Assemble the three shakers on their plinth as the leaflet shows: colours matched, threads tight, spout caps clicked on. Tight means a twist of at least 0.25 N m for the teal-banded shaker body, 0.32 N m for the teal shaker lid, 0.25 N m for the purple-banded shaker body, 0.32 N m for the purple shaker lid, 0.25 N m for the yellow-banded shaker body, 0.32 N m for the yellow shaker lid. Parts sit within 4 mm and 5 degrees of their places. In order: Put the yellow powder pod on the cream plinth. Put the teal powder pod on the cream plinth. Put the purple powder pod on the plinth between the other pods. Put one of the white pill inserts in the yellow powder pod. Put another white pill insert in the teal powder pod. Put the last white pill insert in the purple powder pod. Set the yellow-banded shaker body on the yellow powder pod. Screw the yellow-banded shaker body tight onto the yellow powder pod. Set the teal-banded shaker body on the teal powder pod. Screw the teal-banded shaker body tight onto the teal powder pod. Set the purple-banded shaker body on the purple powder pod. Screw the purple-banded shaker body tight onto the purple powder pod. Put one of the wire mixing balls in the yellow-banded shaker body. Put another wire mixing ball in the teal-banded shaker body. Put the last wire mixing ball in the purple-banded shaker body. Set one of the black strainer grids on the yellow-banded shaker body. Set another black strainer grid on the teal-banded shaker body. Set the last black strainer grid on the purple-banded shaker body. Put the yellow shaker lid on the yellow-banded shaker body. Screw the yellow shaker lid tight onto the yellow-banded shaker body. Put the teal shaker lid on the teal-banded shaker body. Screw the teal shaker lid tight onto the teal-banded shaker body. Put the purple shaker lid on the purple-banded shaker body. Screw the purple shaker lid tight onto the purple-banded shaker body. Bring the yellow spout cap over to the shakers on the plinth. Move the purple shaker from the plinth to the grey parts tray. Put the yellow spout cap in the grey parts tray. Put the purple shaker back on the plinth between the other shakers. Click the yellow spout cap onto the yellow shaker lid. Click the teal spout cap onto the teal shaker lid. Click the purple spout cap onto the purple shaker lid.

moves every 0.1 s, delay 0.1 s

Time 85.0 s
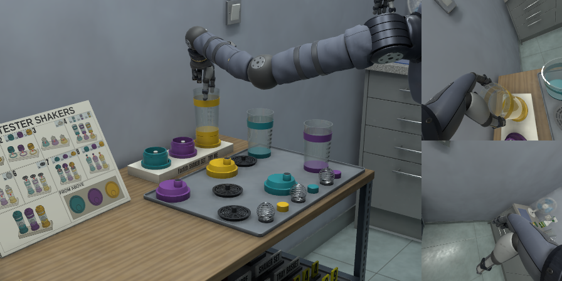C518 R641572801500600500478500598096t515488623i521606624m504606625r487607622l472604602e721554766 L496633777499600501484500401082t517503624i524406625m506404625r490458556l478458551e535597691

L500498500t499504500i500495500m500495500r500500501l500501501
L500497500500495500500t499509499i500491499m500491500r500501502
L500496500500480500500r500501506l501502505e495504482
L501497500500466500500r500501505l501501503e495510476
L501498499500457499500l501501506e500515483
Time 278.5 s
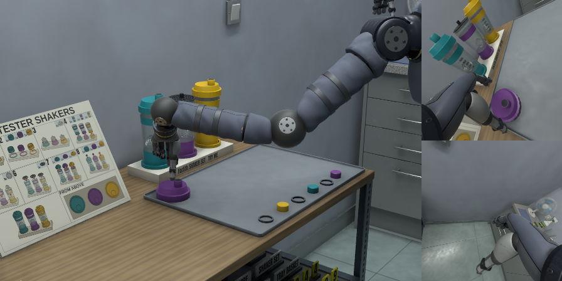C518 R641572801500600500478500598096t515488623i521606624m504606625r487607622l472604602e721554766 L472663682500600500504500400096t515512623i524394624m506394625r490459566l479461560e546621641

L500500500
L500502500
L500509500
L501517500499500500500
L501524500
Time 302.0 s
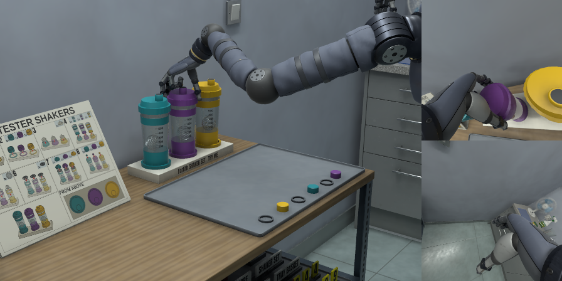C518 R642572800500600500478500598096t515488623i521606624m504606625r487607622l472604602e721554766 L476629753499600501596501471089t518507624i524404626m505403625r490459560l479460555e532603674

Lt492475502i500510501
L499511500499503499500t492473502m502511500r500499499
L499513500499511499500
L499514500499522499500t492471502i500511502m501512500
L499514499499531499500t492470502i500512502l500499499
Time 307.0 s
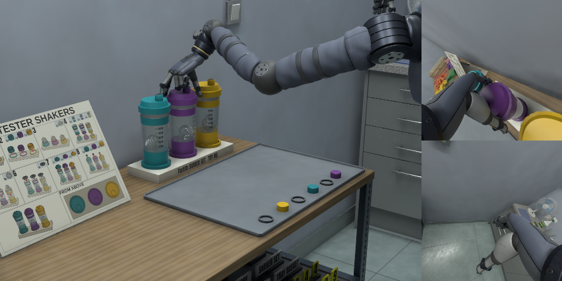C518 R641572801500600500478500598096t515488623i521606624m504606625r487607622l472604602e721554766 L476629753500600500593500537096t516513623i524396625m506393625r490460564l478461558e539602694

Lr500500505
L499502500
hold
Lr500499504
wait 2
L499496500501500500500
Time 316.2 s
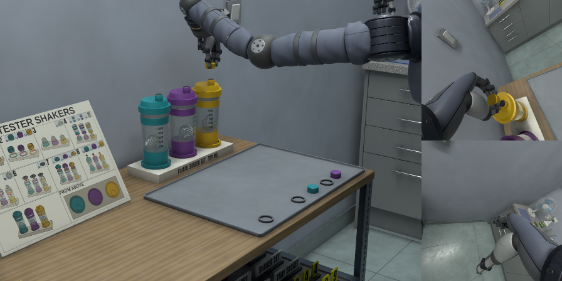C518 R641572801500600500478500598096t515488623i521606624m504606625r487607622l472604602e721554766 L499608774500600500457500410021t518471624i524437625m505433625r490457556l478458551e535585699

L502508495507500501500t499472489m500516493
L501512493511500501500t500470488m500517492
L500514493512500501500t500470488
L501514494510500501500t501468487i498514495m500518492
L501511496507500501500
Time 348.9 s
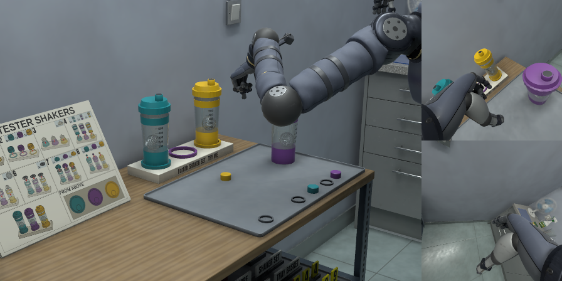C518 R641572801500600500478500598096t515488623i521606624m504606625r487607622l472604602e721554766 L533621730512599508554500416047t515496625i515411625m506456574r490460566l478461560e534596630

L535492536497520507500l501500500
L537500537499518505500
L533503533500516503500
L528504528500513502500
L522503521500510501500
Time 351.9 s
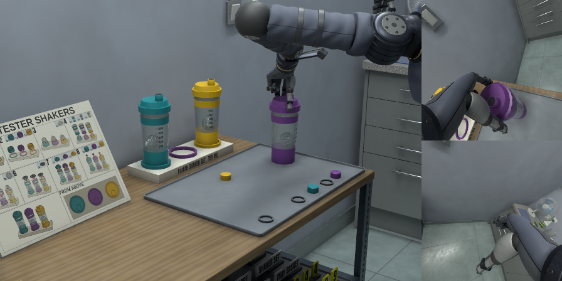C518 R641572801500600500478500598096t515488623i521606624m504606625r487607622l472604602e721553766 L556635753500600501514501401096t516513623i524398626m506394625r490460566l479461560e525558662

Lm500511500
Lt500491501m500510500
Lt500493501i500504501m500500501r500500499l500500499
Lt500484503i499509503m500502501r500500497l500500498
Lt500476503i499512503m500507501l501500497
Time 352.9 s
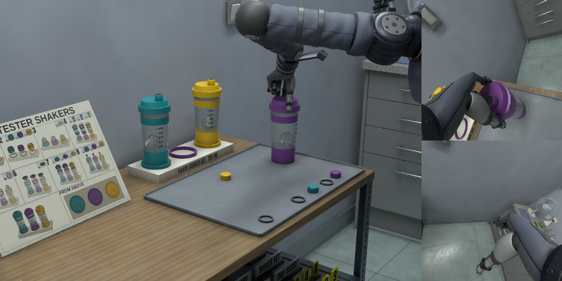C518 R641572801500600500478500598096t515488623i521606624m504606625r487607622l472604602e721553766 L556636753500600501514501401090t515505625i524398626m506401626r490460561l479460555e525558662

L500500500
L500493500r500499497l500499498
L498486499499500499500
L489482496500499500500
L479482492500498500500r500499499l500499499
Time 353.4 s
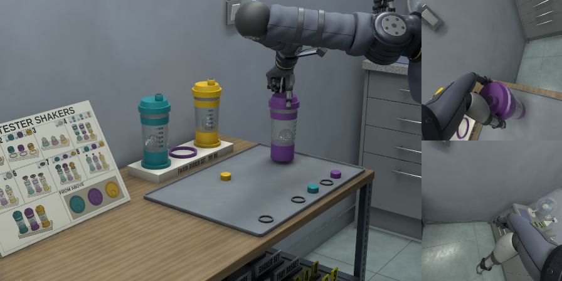C518 R641572801500600500478500598096t515488623i521606624m504606625r487607622l472604602e721553766 L554631753500600500514500401090t515505625i524398626m506400626r490459557l479460552e525559658

L471486488500497500500
L466492486500497500500
L464496486500497500500t502478502r499499499
L464496486500496500500
L465495486500496500500e507527481
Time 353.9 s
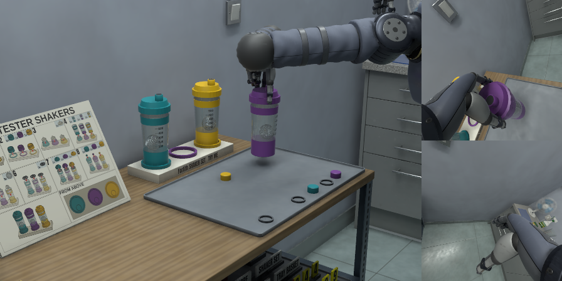C518 R641572801500600500478500598096t515488623i521606624m504606625r487607622l472604602e721553766 L534627745501600501521500402090t516505625i524398626m506401626r490458556l478459551e527578642

L465495486499496501500e506519485
L465495486499496501500
L465495487500496500500
L464496486500496500500
L464495486500497501500
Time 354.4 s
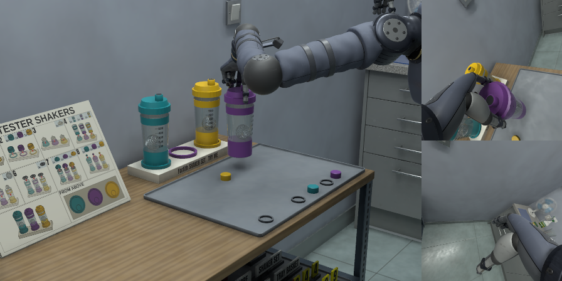C518 R641572801500600500478500598096t515488623i521606624m504606625r487607622l472604602e721554766 L517625738501600500527500404090t516505625i524398626m506401626r490458556l478459551e530588635

L464495488500497501500
L464496492500497500500
L465497503500497500500
L467498514
L468500520t500478502r500499500
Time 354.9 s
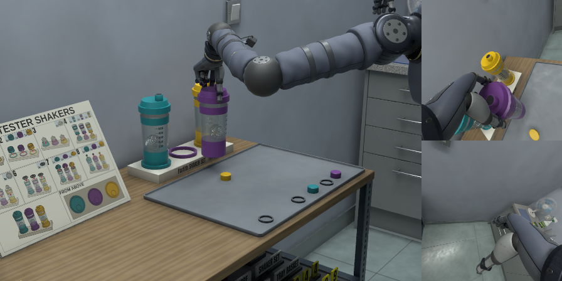C518 R641572801500600500478500598096t515488623i521606624m504606625r487607622l472604602e721554766 L497624737501600500532500405090t516505625i524398626m506401626r490458556l478459551e528584639

L470500523
L470500523
L470499522
L473499520
L478501518
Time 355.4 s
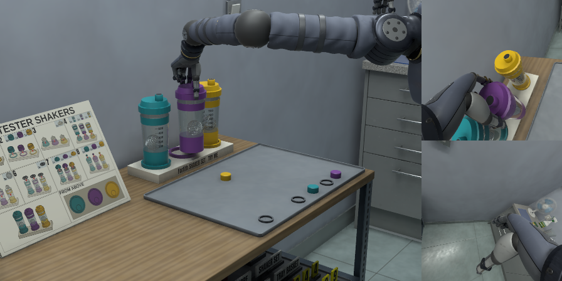C518 R641572801500600500478500598096t515488623i521606624m504606625r487607622l472604602e721554766 L481624749501600500532499405090t515505625i524398626m506401626r490457556l478459551e525559658

L485504514
L492506508
L497503503
hold
hold
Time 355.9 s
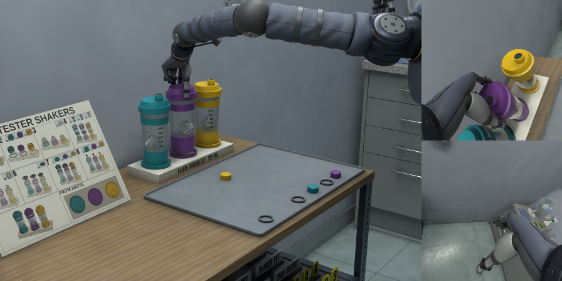C518 R641572801500600500478500598096t515488623i521606624m504606625r487607622l472604602e721554766 L476626753501600500532500405090t515505625i524398626m506401626r490457556l478459551e525557666

hold
hold
hold
hold
hold
hold
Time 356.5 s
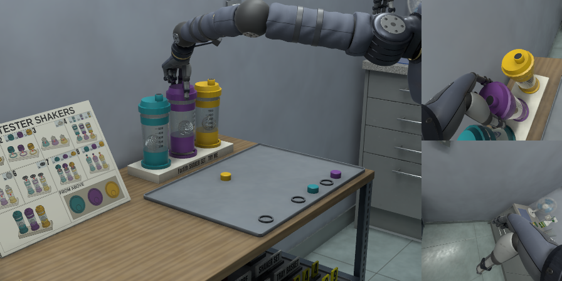C518 R641572801500600500478500598096t515488623i521606624m504606625r487607622l472604602e721554766 L476626753500600500532500405090t515505625i524398626m506401626r490457556l478459551e525557666

L501500499
L502501498
L501502499500500501500
L500503499
L501503500
L501503500
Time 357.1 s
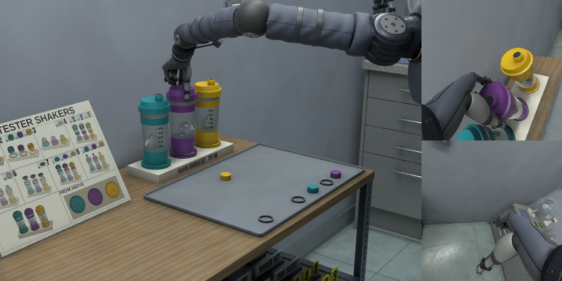C518 R641572801500600500478500598096t515488623i521606624m504606625r487607622l472604602e721554766 L476627752500600500532500405090t515505625i524398626m506401626r490457556l478459551e525558666

L500504500
L500506499
L499507499
L499508498
hold
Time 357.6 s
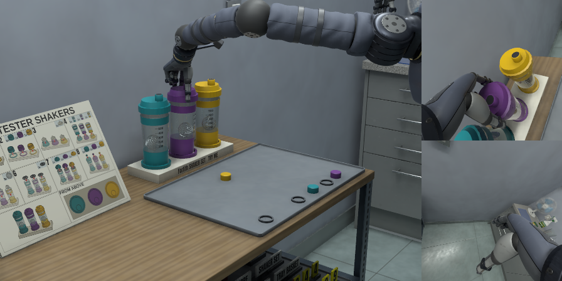C518 R642572801500600500478500598096t515488623i521606624m504606625r487607622l472604602e721554766 L477628753499600500532500405090t515505625i524398626m506401626r490457556l478459551e525558666

hold
hold
L498504498
L498501498
L498499498t501479502i498513503
L499497498
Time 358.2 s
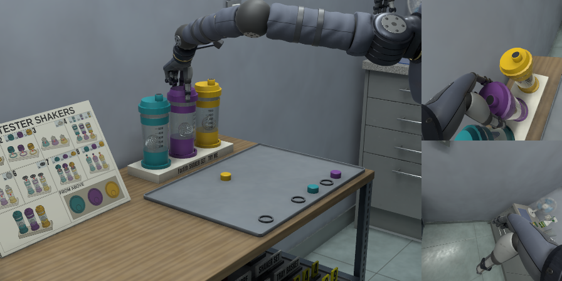C518 R641572801500600500478500598096t515488623i521606624m504606625r487607622l472604602e721554766 L477628753500600500532500405090t515505625i524398626m506401626r490457556l478459551e525558666

L500496499
L501496500
hold
hold
hold
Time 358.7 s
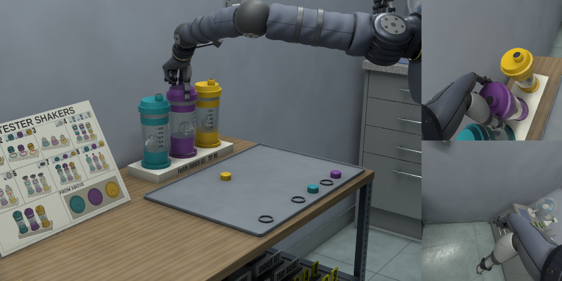C518 R641572801500600500478500598096t515488623i521606624m504606625r487607622l472604602e721554766 L476627752500600500532500405090t515505625i523398626m506401626r490457556l478459551e525558665

hold
hold
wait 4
L501498502
L502499503500500499500
L502501502
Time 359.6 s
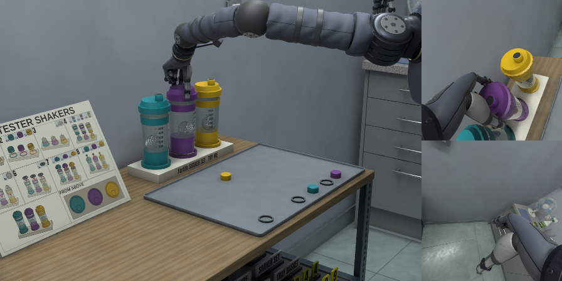C518 R641572801500600500478500598096t515488623i521606624m504606625r487607622l472604602e721554766 L477627753501600500532500405090t515505625i523398626m506401626r490457556l478459551e525557666

L501503500
L500503500
L500503499
L501503500
L501503500
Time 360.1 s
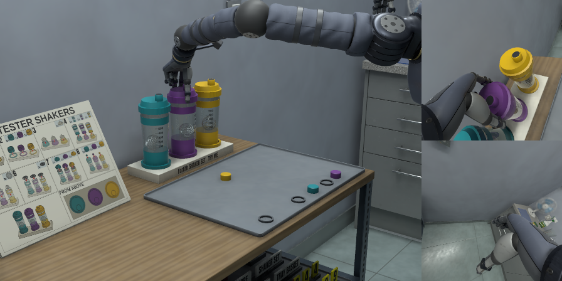C518 R641572801500600500478500598096t515488623i521606624m504606625r487607622l472604602e721554766 L477629753501600500532500405090t515505625i523398626m506401626r490457556l478459551e525558667

L501502500
L501501500
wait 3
L500500500
L500501500t501482502i499512503m500508501
Lt500492501i499505501m500504500
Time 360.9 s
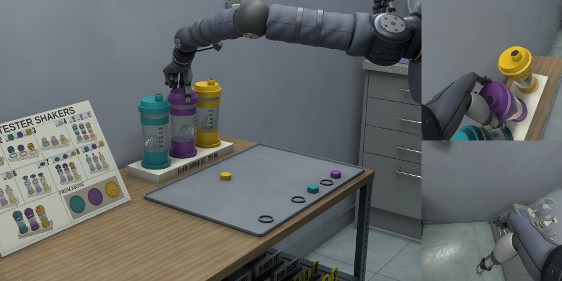C518 R641572801500600500478500598096t515488623i521606624m504606625r487607622l472604602e721554766 L477630753500600500532500405090t515506624i523399626m506401626r490457556l478459551e525558667

L500500500500500501500t500500501i500499500m500499500
Lt500501500i500498499m500497500
Lt500501500m500496500
Lt500501500m500495500
hold
Lt501500500i500497499
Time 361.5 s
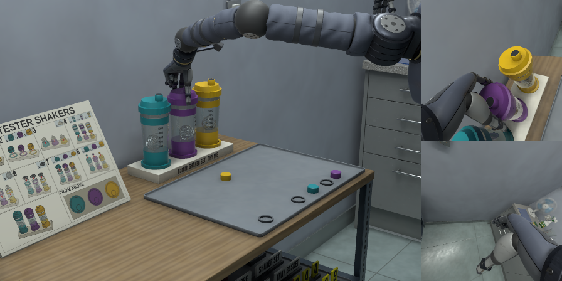C518 R641572801500600500478500598096t515488623i521606624m504606625r487607622l472604602e721554766 L477630753500600500532501405096t514511623i523399626m506397626r490457556l478459551e525558667

hold
Lt501498501i501496499
Li501496499
L501500500i500498500
hold
L500500500
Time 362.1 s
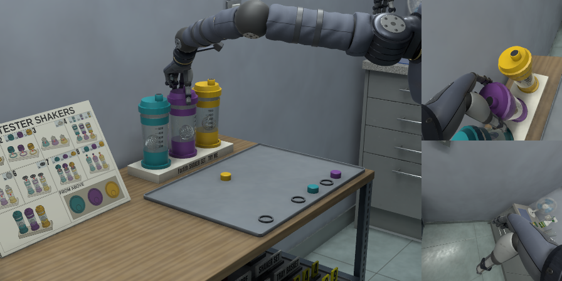C518 R641572801500600500478500598096t515488623i521606624m504606625r487607622l472604602e721554766 L477630753500600500532500405096t515510624i523397625m506396626r490457556l478459551e525558667

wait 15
Lt500499500
hold
hold
L500500499
L501499498499500499500t500501500
L501493498
L500484500500500500500t500502500r500501501l500501501
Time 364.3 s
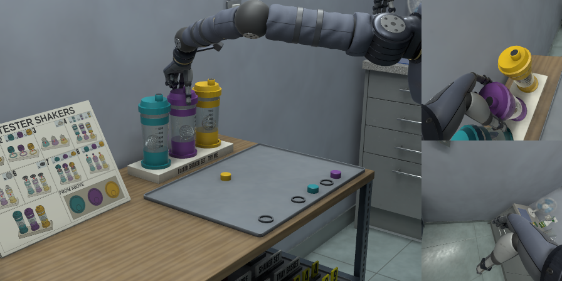C518 R641572801500600500478500598096t515488623i521606624m504606625r487607622l472604602e721554766 L477629753500600499532499405096t515511624i523397625m506395626r490457556l478459551e525558666

L501470499i500499500m500499500r500502504l500501504
L505460495t500497501i500505501m500502499r500502510l501502508
L516465482500499500500t500488501i500514500m500510499e498512463
L526477468t500487501i500513500m500510499e498541447
L532490460500498500500t500489500i501510500m500512500e503567448
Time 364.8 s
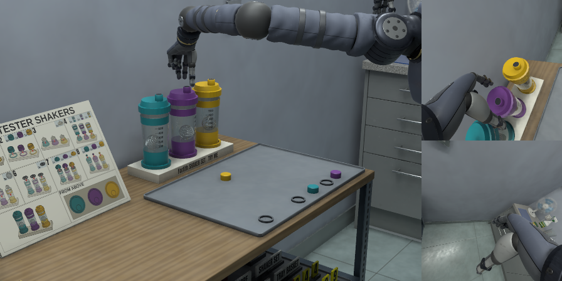C518 R641572801500600500478500598096t515488623i521606624m504606625r487607622l472604602e721554766 L483613745500600500533500406080t515501625i523409625m506404625r490460566l479461559e525564651

L537503457500498499500t500491499i500512500m500512500e512578457
L533522459499498499500t500489500i500512500m500512500
L527539467499498500500t500488500i500510500m500512500
L522551474t500495500m500505500
L518557478t500497500i500502500m500505500
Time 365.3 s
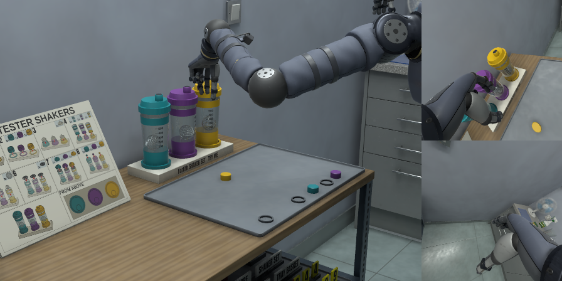C518 R641572801500600500478500598096t515488623i521606624m504606625r487607622l472604602e721553766 L499626726500600501537501407049t515486624i524423626m506420625r490460566l479461559e535599632

L516559480499499499500t500497500m500503500e522526478
L515559481t499500500m501500500
L515557482t500495500i500503500m500502500r500500499
L515556483500499500500t500499500i500501500m500501500r500501500
L513545486t500493499i500503499m500504499r500500499l500500499
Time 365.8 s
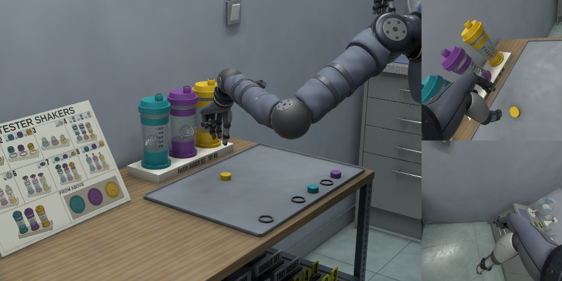C518 R641572801500600500478500598096t515488623i521606624m504606625r487607622l472604602e721553766 L508661715501600500538499408043t515483624i524426625m506423625r490460566l479461559e548612621

L509531490t499500500i500498500m500501500r500500501l500500501
L504516494t500501500
L501506498l500500501
Lt500501500m500499500
Lr500500499
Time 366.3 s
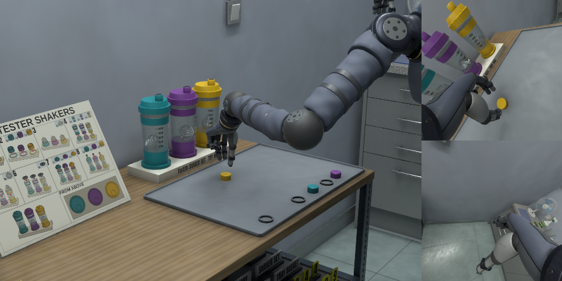C518 R641572801500600500478500598096t515488623i521606624m504606625r487607622l472604602e721553766 L510667713500600500538500408044t515483624i524424625m506424625r490460566l478461560e552616619

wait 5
L500501500
L500508499
L500517498
L500521498
L500520499500500501500
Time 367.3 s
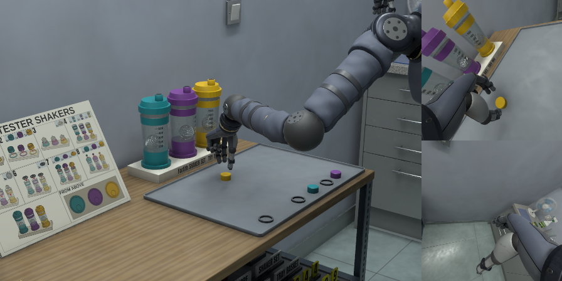C518 R641572801500600500478500598096t515488623i521606624m504606625r487607622l472604602e721554766 L510672713501600500538499408044t515483624i524424625m506424625r490460566l478461560e553617620

L500515500
L500510500t500496500i500505500m500504500
L500507500t500488500i500512500m500512500
L500505500t500488500i500512500
L500503500t500489500i500513500m500512500
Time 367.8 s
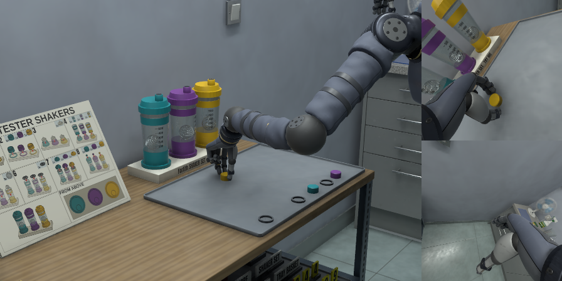C518 R641572801500600500478500598096t515488623i521606624m504606625r487607622l472604602e721553766 L510678713500600500538500408029t515476624i524432626m506431625r490460566l478461560e554619621

Lt500496499i500503499m500502499l501500499
Lt502482495i499508497m500506497r500500498l501500498
Lt504470488i497513494m499511494r500500497l501500497
Lt504467486i497516494m499514493r500500497
Lt504467487i497518494m499516494r500500497l501500497
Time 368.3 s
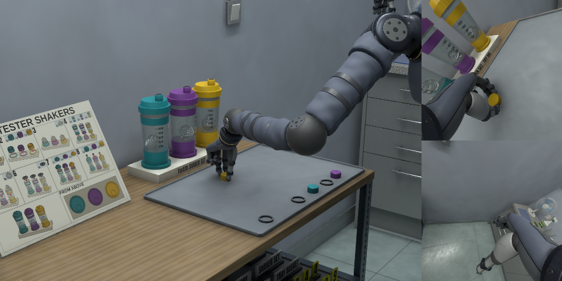C518 R641572801500600500478500598096t515488623i521606624m504606625r487607622l472604602e721554766 L510679713500600500538500408023t515472624i524434625m506434625r490460564l479461558e554619621

L500498500t503469488i497519494r500500497
L501493501m500516494l500500498
L503486503501501499500t503468487r500500497l500500498
L512478511501503499500
L523473521500505500500r500499497l500499498
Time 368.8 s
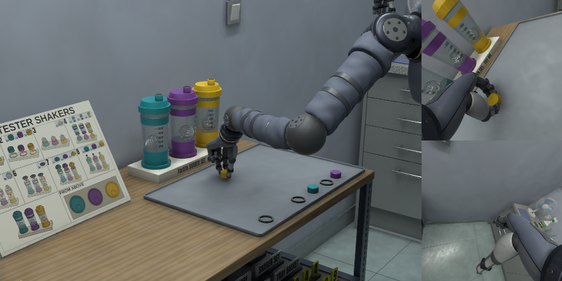C518 R641572801500600500478500598096t515488623i521606624m504606625r487607622l472604602e721553766 L512673715501600501536500407022t515472624i523435626m505435625r490460559l479461554e553618620

L531469530499507500500
L534466536500509500500
L531464540500511500500r500499499l500499498
L526462541500511500500
L519459541500512499500
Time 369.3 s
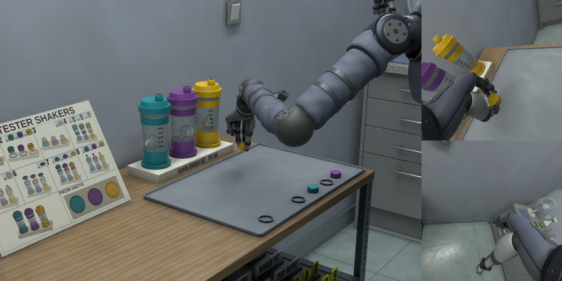C518 R641572801500600500478500598096t515488623i521606624m504606625r487607622l472604602e721553766 L527657732500600500522500402022t515472624i523435626m505435625r490459557l478459552e543614632

L512458541500512499500r500499499l500499500
L501459539500512500500
L494461536501511500500e479471537
L486462534501511499500e485478537
L477461532501510499500e497500545
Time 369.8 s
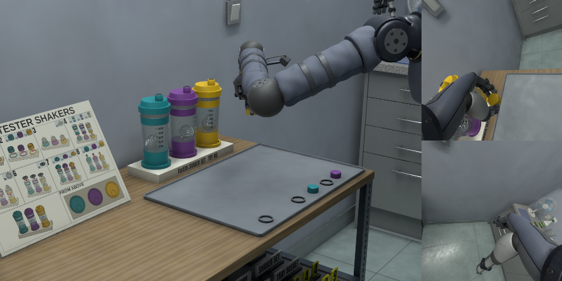C518 R641572801500600500478500598096t515488623i521606624m504606625r487607622l472604602e721553766 L529635753500600499500499400022t515472624i523435626m505435625r490458556l478458551e530600654

L470462531501510500500e504511553
L465463530501511500500e504500556
L459464528500511500500
L455466525501510500500
L460472519501508501500
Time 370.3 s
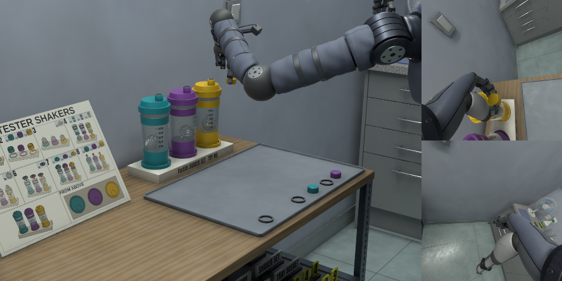C518 R641572801500600500478500598096t515488623i521606624m504606625r487607622l472604602e721553766 L510615769501600499480499402022t515472624i523435626m505435625r490458556l478458551e532596683

L470480512501505501500
L482488507
L493495502500501501500
L498498500
hold
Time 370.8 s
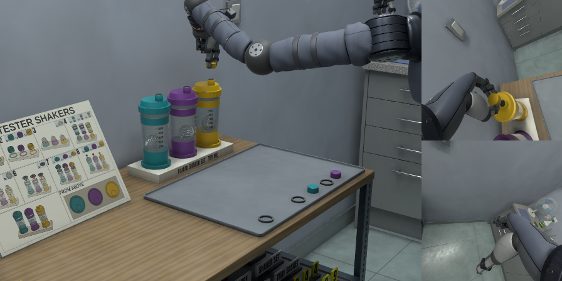C518 R641572801500600500478500598096t515488623i521606624m504606625r487607622l472604602e721553766 L499608774501600500473500404022t515472624i523435626m505435625r490458556l478458551e533587694

hold
hold
hold
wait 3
L500505502497500499500
L500509504493500498500
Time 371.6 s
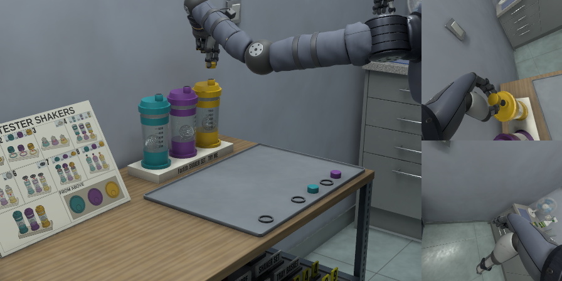C518 R641572801500600500478500598096t515488623i521606624m504606625r487607622l472604602e721554766 L499608774501600498473499404022t515472624i523435626m505435625r490458556l478458551e534587695

L499512506490500497500
L498514506489500497500
L499514505491500497500
L500511503493500499500
L500507500t502468487r499499499
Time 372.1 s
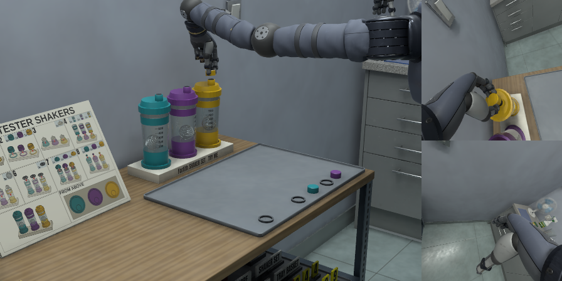C518 R641572801500600500478500598096t515488623i521606624m504606625r487607622l472604602e721553766 L498616776506598481473484405022t515472624i523435626m505435625r490458556l478458551e539576708

L499504499499499500500
L500502497500492501500
L501501496499485503500
L502501494499481504500
L502500495500479504500
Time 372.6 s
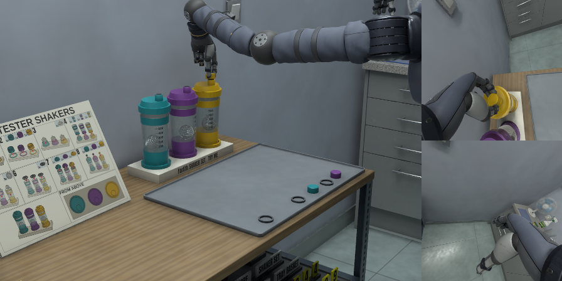C518 R641572801500600500478500598096t515488623i521606624m504606625r487607622l472604602e721553766 L499617775506598481492481402022t513472624i523435625m505434625r489457556l478458551e536586700

L502501496504477505500
L501502496508477507500t505469487
L501502496511477506500
L501502497512477505500
L501502499508478503500
